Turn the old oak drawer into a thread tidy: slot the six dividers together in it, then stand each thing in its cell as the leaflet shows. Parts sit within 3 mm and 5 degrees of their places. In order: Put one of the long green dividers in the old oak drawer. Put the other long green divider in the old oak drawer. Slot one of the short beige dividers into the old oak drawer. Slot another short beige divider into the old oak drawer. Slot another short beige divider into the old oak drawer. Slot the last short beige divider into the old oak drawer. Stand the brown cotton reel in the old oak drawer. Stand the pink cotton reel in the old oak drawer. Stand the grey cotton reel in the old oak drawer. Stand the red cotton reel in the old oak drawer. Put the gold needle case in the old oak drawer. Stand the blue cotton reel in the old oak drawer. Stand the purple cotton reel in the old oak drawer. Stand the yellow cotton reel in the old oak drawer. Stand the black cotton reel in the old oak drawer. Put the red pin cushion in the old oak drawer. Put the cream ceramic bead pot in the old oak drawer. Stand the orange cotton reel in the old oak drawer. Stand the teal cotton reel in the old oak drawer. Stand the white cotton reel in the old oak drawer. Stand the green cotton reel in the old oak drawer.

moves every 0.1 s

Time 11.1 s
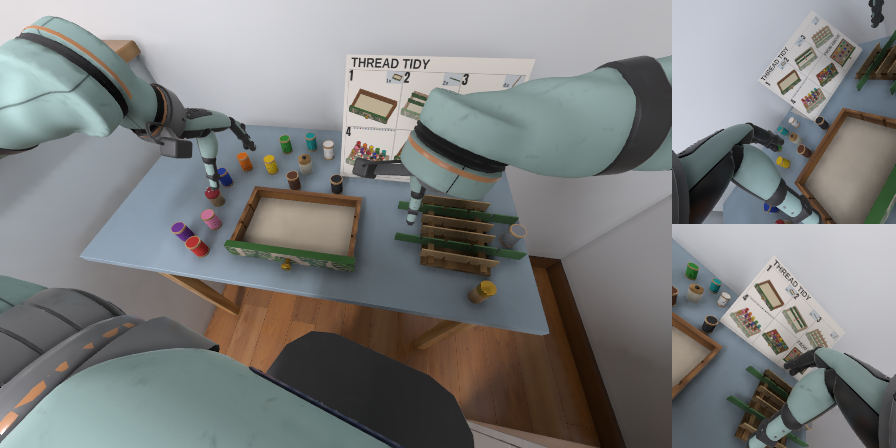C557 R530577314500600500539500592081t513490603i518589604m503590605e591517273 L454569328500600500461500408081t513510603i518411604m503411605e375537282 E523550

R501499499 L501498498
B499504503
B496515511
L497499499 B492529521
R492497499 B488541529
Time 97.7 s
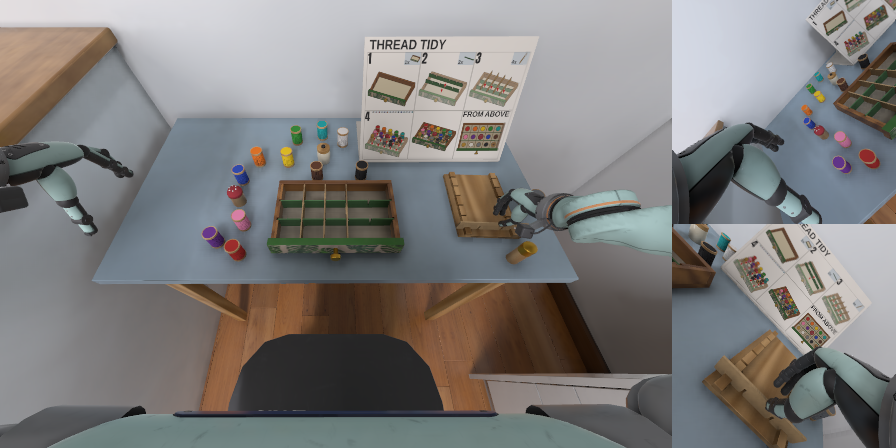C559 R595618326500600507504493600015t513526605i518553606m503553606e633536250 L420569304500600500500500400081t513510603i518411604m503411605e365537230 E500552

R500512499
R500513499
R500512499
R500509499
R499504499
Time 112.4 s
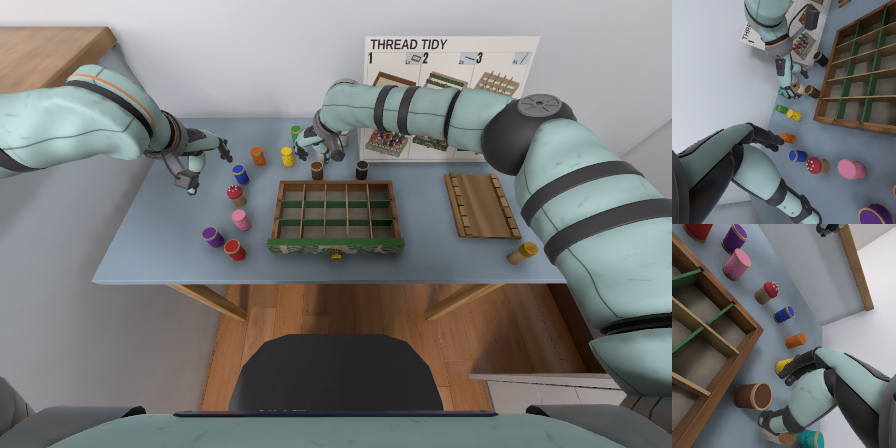C559 R487614370515597521404508528047t513510604i518569605m503569605e558550311 L441586331474597502461492408081t513510603i518411604m503411605e377540275 E500552

hold
L501497499
L502496498
hold
hold
R501499499 L501500499
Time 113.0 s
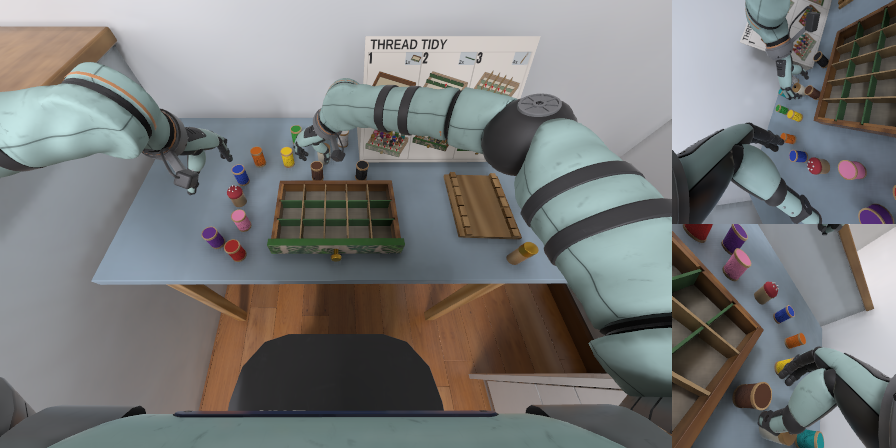C559 R487614370515597521404508528047t513510604i518569605m503569605e558550311 L442585331474597502461492408081t513510603i518411604m503411605e377540275 E500552

R501503499 L501504498500501500500t500494501i500506501m500506500
R501507498500499500500 L502510498t500489501i500511501m500512500
R502511498 L502518498500502500500t500489501i500512501m500512500
R502513499t500504500i500497500m500497500 L502526497500504500500t500488500i500511500m500512500
R501512499t500506500i500495500m500495500 L503533497501505500500t500497500i500499500m500501500
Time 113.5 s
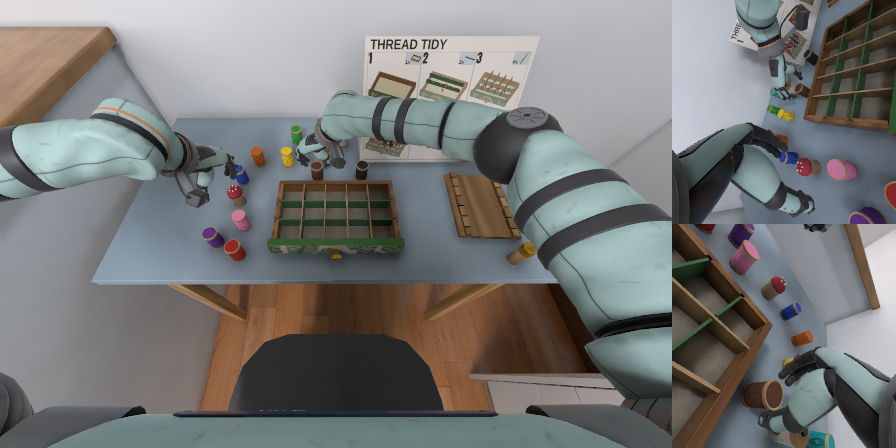C559 R487620370515597521404509527043t513511604i518567605m503567605e557554311 L442596330474597504457492410058t513496605i518426606m504425605e377545275 E500552

R500508498501500501500i500495500m500495500 L503537497500505500500t500495500i500503500m500502500
R501504498t500504500i500495500m500495500 L503534497500504500500t500498500i500501500m500502500
Rt500504500i500495500m500495500 L503528497501504500500t500496500m500505500
Ri500495500m500495500 L502519498t500496500i500503500m500505500
Rt500504500i500495500m500495500 L501511498i500503500m500504500
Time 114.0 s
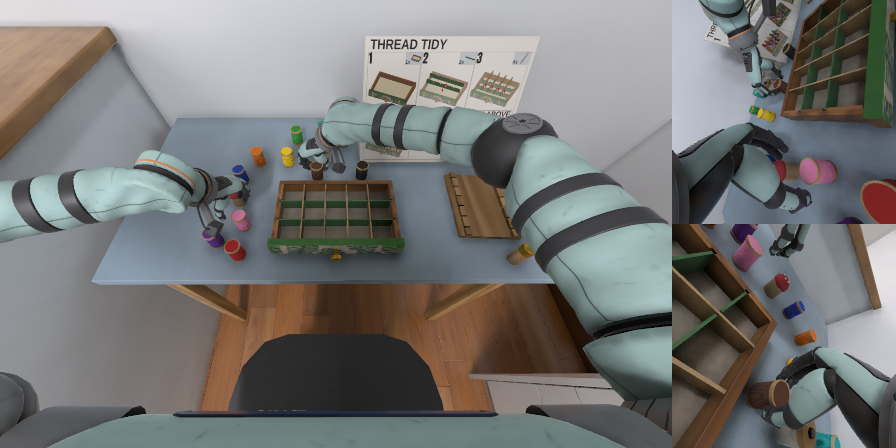C559 R487622370514597522404508527031t513517604i518560606m503559605e558555311 L443612330475597506451492413051t513492605i518428606m504429605e377555274 E500552

Rt500499500i500499500m500495500 L501505499i500503500
Rt500501500i500498500m500499500 Lt500498500i500500499
Rt500506499i500496499m500499499 Lt500494500i500503500m500503500
R501497499t500510499i500494499 Lt499500500i500501500m500501500
R501491499m500498499 Lt500501500i500501500m500499500
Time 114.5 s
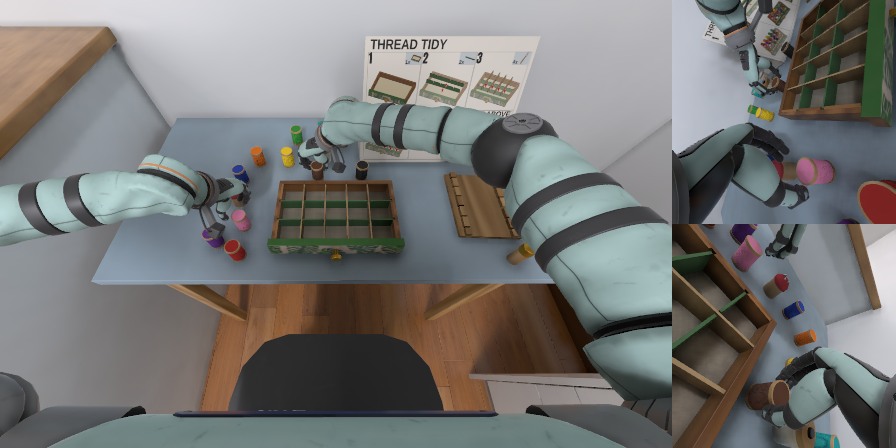C559 R487621370514597522404508527029t513517605i518559606m503558605e557555311 L443613330475597506451492413044t513488605i518431605m504432605e377557274 E500552

R501483498t501509498m500497499
R503474496i500493498 Lm500499500
R507468493500501500500m501496499 Lt500501500
R518472485500506500500
R529481475499511500500e534467497
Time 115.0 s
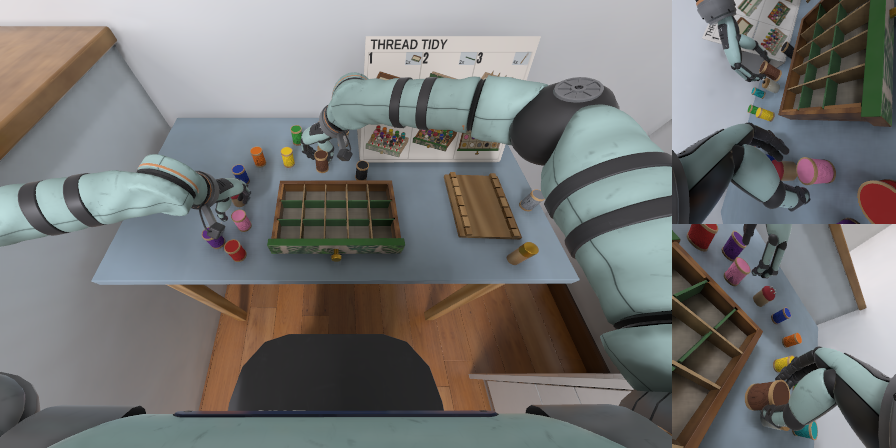C559 R492608365515596522406507533028t513517604i518558605m504558605e565545311 L443613330475597506451492413047t513490605i518431605m504431605e377556274 E500552

R536490469499513500500e536470494
R538496467499514500500
R539499467499514500500
R539500467499513499500
R538499468499513499500
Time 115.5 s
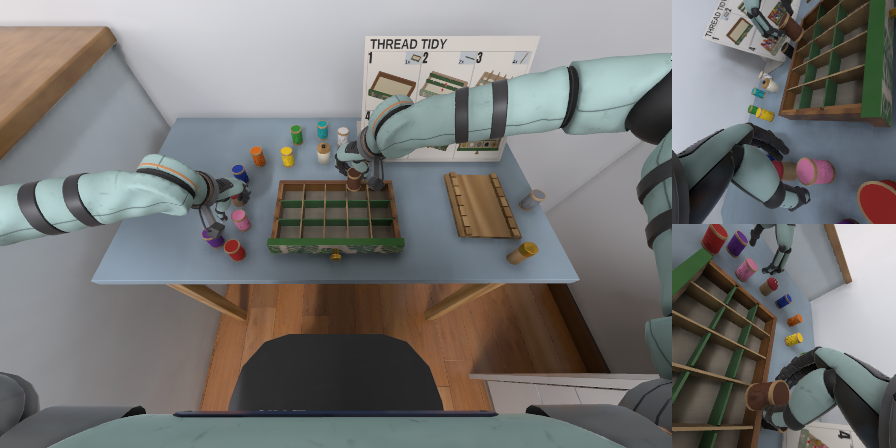C559 R513607348520596517417507556028t513517604i518558605m504557605e586533306 L443613330475597506451492413047t513490605i518431605m504431605e377556274 E500552

R537500469499514500500
R532501472499513500500
R527502477499511499500
R518505485499507499500
R510507491
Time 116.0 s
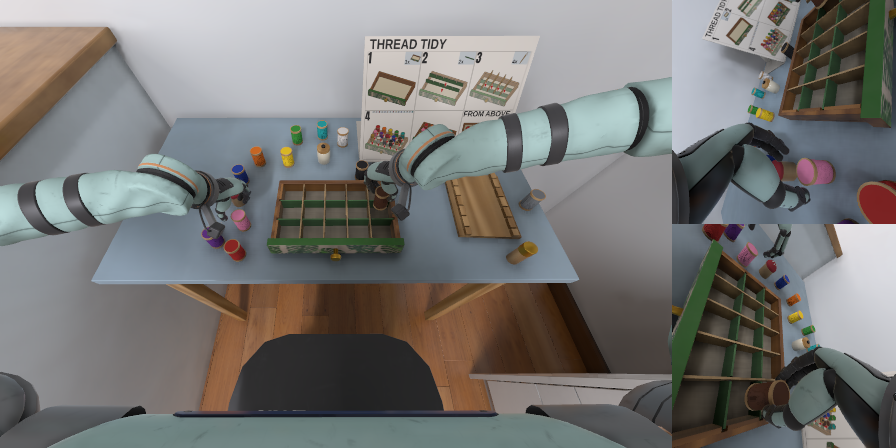C559 R526608336523597512429507570028t513517604i518558605m504557605e599532299 L443613330475597506451492413047t513490605i518431605m504431605e377557274 E500552

R504504495
hold
R501499499
R501499499
hold
Rt502509499i499495499m500498499
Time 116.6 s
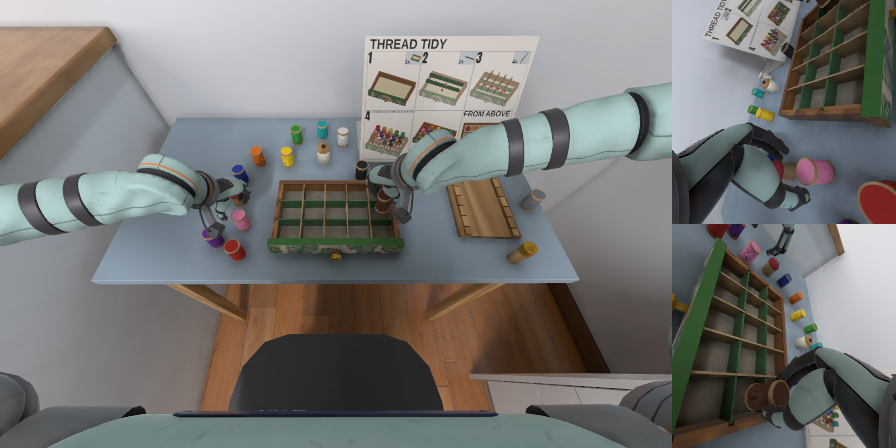C559 R527610336523597512429508570028t513517604i518558605m504557605e600533298 L443613330475597506451492413047t513490605i518431605m504431605e377557274 E500552

hold
hold
hold
hold
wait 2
R500505499 L500503499
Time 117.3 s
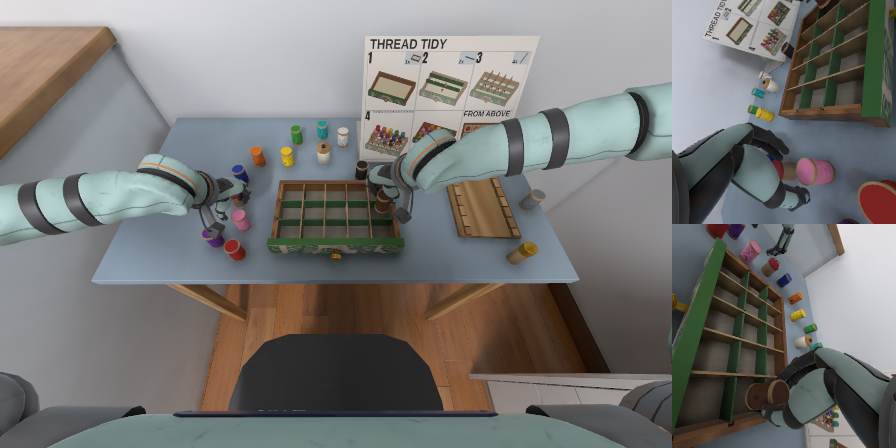C559 R527609336523597512429508570028t514517605i518559605m504558605e599533298 L443613330475597506451492413047t513490605i518431605m504431605e377557274 E500552

R500511498 L500509499
R500514498 L500513499
R500516498 L500514500t500497500i500503500m500503500
R500513498 L501512499t500495500i500505500m500505500
R500509499t500507499i500496499m500498500 L501508498i500505500m500505500
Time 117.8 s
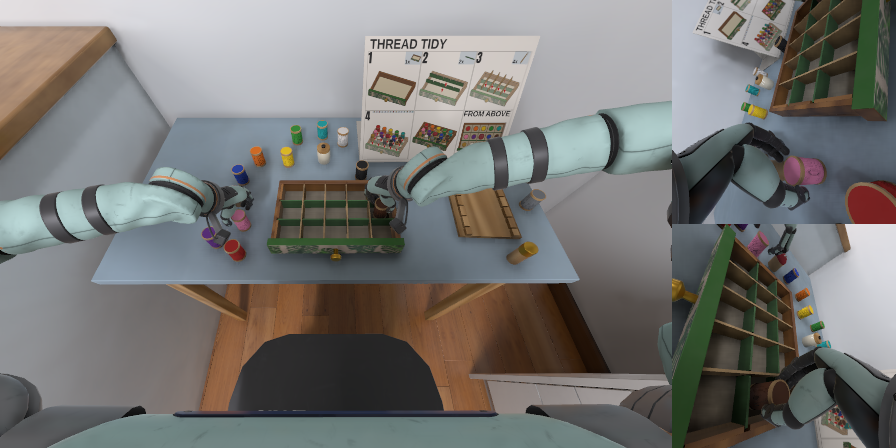C559 R527617335523597512429508570028t514517605i518559605m504558605e599539300 L443620330475597505451492413042t513488605i518433605m504433605e377561274 E500552

R500504499t500502500i500498500m500499500 L500504499500500500500t500495500i500505500m500505500
R500501499t500499500i500501500m500501500 Lt500496500i500505500m500505500
Rt500499500i500501500m500501500 Lt500496500i500505500m500505500
Rt500498500i500502500m500502500 Lt500495500i500505500m500505500
Rt500498500i500503500m500503500 L501498499t500500499i501500500m500505500
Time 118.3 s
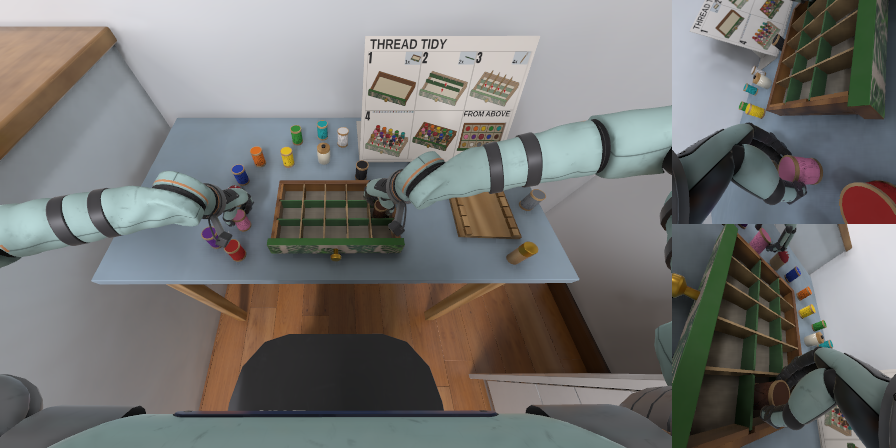C559 R527619335523597512429508570032t514515605i518560605m503559605e598541300 L443622330475597505451492413030t513483605i518440605m504441606e378562274 E500552

R501498499t500495500i500506500m500507500 Lt500499500i500501500m500501500
R501491499i500506500m500507500 Lt500494499i500503499m500501499
R501481499t499500500i500502500m500503500 L500497499t500490499i499505499m500501499
R506470499t499498500i500504500m500504500 L500492499t500492499i500504499
R514465500e513471487 L501484499m500502499
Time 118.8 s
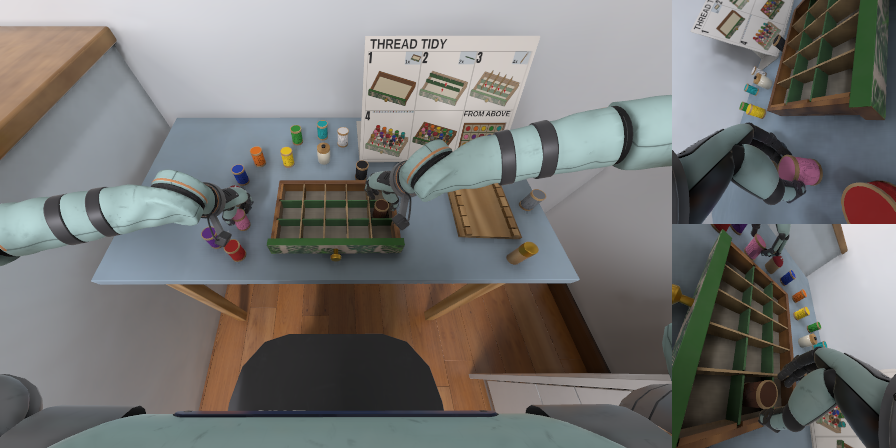C559 R528612335523597512429508570042t513512605i518566605m503566605e600535298 L443620330475597505451492413029t512482605i518440605m504441605e378561274 E500552

R531475502 L503474499
R548490504 L508468500500501500500i500505499
R555499505 L523473503500505500500t501493499
R556502505 L538481506499510500500
R556502505 L545490507499512500500
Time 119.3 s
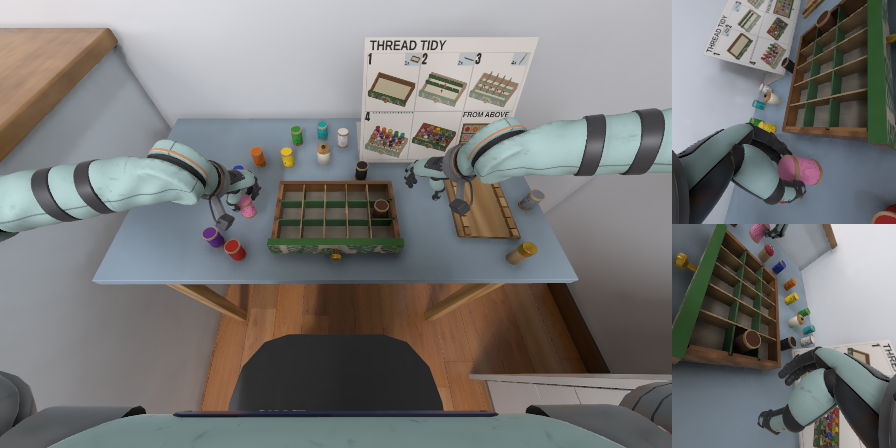C559 R552606338523597512429508570046t513510605i518569605m503569605e616529283 L452608332475597507445492417029t512482605i518440605m503441605e381557281 E500552

R554502505 L546496507500512500500
R554501505 L540499505501512500500i499505499
R554501504 L532501504501510499500t501492498m500503499
R553501504500501500500 L521504502501506499500t501491498i499506499
R554501505 L511506500
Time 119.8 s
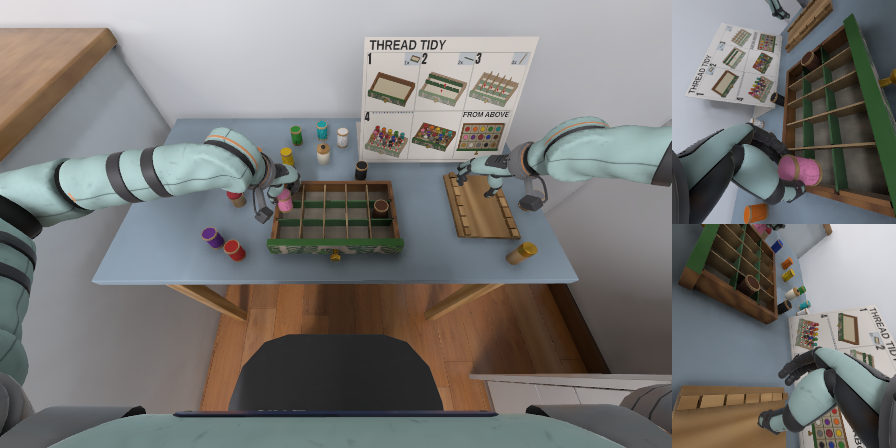C559 R582608341522597512430507571046t513510605i518569605m503569605e625528267 L472608335477597512430492429028t513482604i518440605m503441605e394562293 E500552

R554501505 L504504500
R553502504 L500500500
R553501505501500499500
R553501505e502505497
R549502504500500499500
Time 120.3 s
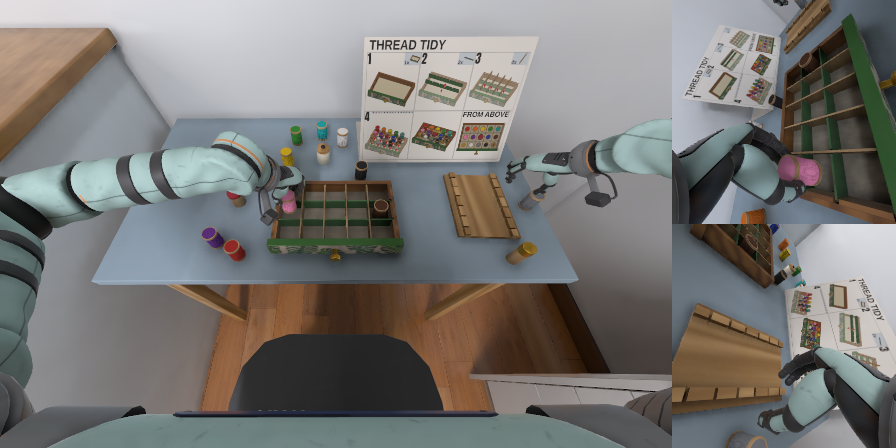C559 R613610344522597512430507571046t513510605i518569605m503569605e628530260 L473610335477597512430492429028t513482604i518440605m503441605e395563293 E500552

R541503504
R527506502
R514507500
R505504499
hold
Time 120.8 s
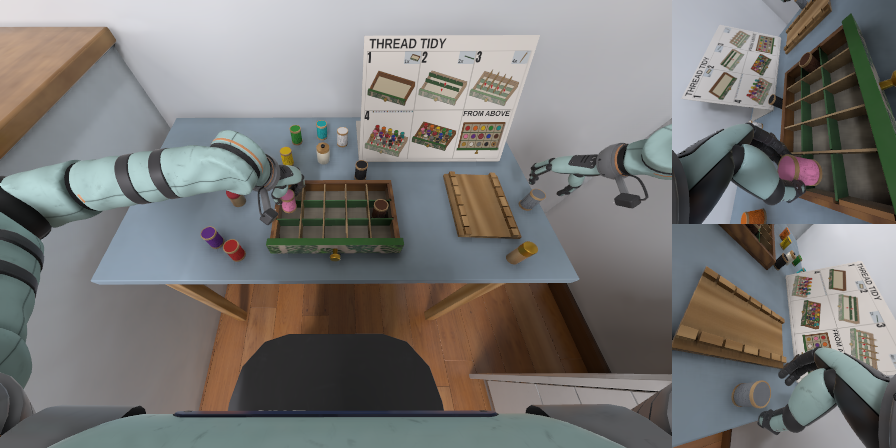C559 R627613345522597512430508571046t513510605i518569605m503569605e629534261 L473609335477597512430492429028t513482604i518440605m503441605e395563293 E500552

hold
hold
hold
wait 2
R498498499 L498499499
L497499499
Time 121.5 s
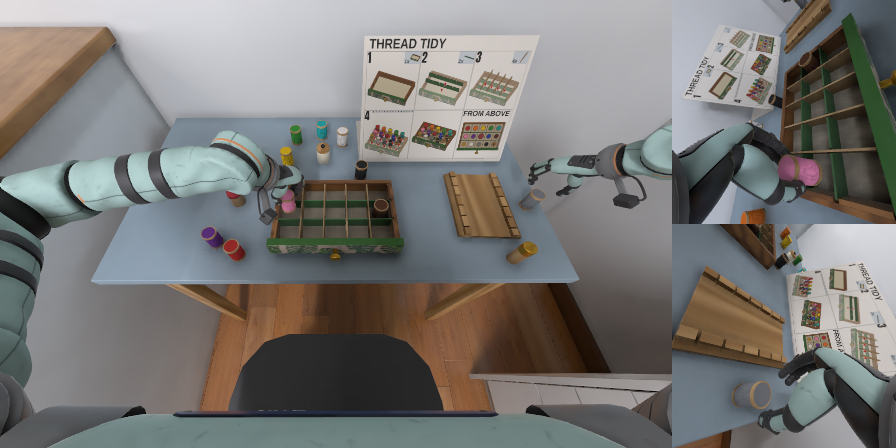C559 R626613345523597512430508571046t513510605i518569605m503569605e629534261 L473609335477597512430492429028t513482604i518440605m503441605e395563293 E500552

R498497499
hold
R499498499
hold
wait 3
R499503499 L499505499499500499500
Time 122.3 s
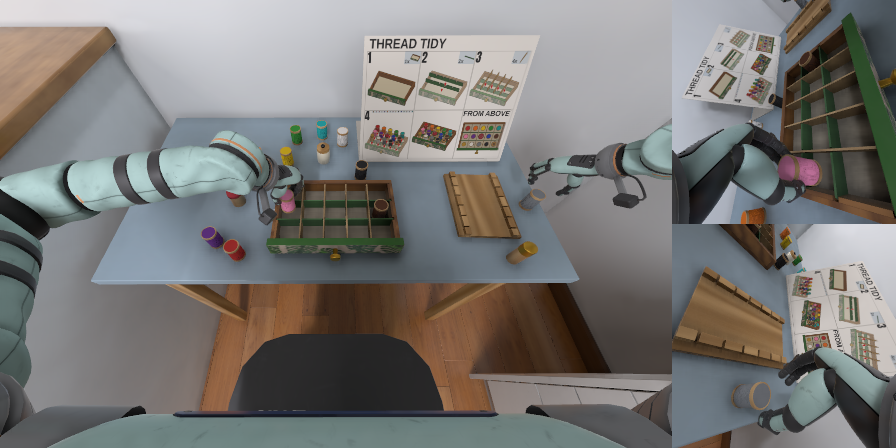C559 R626613345523597512430508571046t513510605i518569605m503569605e629534261 L472610335477597512430492429028t513482604i518440605m503441605e394563293 E500552

R499508498500501500500 L500511499
R499512498 L500515498499500498500
R499513499t500503500i500497500m500497500 L499516498
R499511499t500506500i500495500m500495500 L499513499500500499500
R499508499i500495500m500495500 L499509499t500494499i500505499m500502500
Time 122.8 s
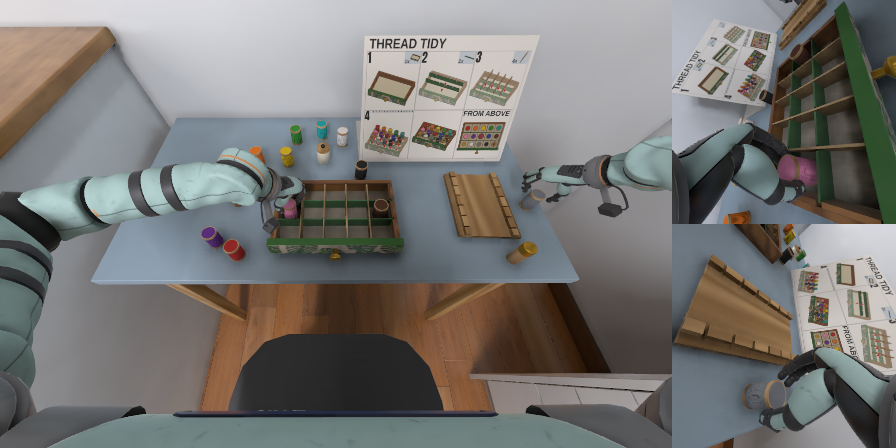C559 R626621345523597512431508572040t513514605i518566605m503565605e629537263 L473618335479597510430493429028t513482604i518440605m503441605e394569291 E500552

Rt500505500i500495500m500495500 L500504499t500498500i500502500m500501500
Rt500504500i500495500m500495500 L500501499t500501500i500499500m500499500
R499498498t500504500i500494500m500495500 L499500498t500501500
Rt500505500i500494500m500495500 Lt500501500i500498500m500498500
Rt500500499i500499500m500495500 Lt500502500i500497500m500497500
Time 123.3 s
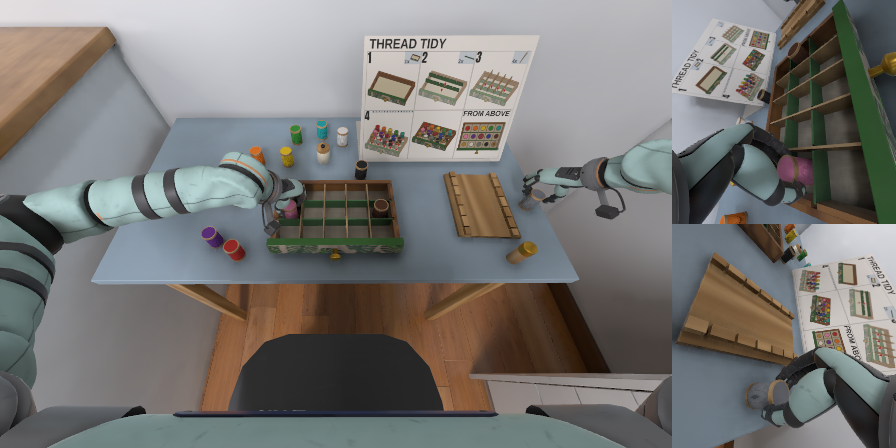C559 R626621345523597512431508572030t513517605i518560606m503559606e629538263 L473619335480597510430493429032t512484605i518438605m503440605e395570291 E500552

Rt500503499i500498499m500499499 L499497500t500505500i500494500m500493500
Rt500508498i500495498m500499499 L499491500t500505500
R499497499t500510498 L499483498t500501500i500499500m500498500
R499490499t500508499i499496500 L496476495500502500500t500503500i500497500m500497500
R499481499t501507499 L492473493500504500500m500497500
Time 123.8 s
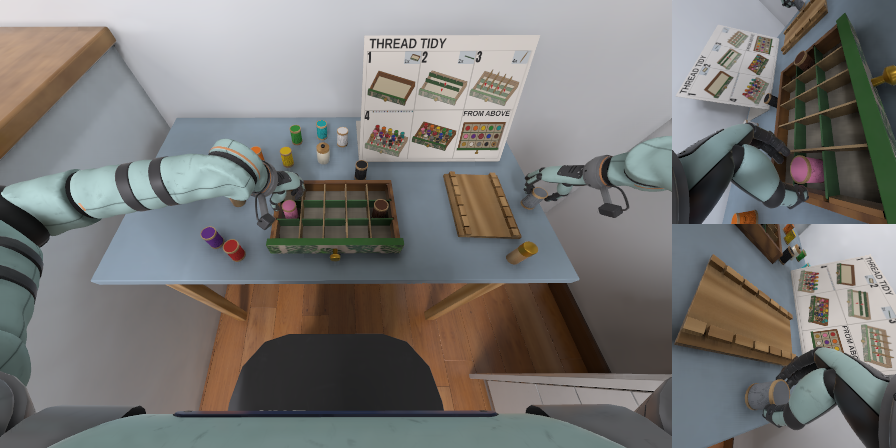C559 R626619345523597512431508572029t512518604i518560606m503559605e629537262 L471612334480597511428493431043t512488605i518433605m503433605e393566291 E500552

R497469499i499495499 L488480490500510500500
R494461498500499500500m500497499 L485490487500516500500
R483465496500494500500i500494499 L482497485500518500500
R471474494500489500500t501508499 L480499483501518500500
R461485492500486500500t501509499i500493499e498491500 L480500483501518500500
